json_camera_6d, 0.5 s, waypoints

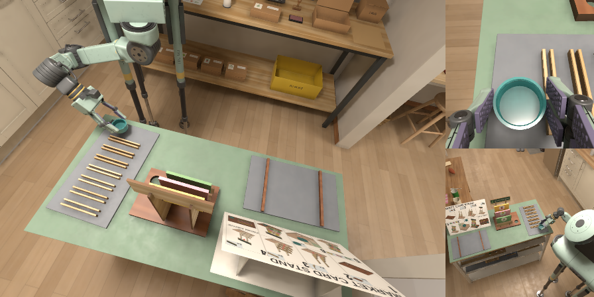R -414 -102 819, 56 57 60, -28 81 -52, 55. Base. Camera 762, 10 -51 -85
{"arm": {"position": [-0.414, -0.102, 0.819], "rotation": [0.781, -0.124, -0.612, -0.275, 0.811, -0.516], "gripper": 0.055}, "base": [0.000, 0.000, 0.000]}

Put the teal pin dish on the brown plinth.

{"arm": {"position": [-0.302, -0.001, 0.741], "rotation": [0.782, -0.133, -0.608, -0.266, 0.811, -0.520], "gripper": 0.050}, "base": [0.000, 0.000, 0.000]}
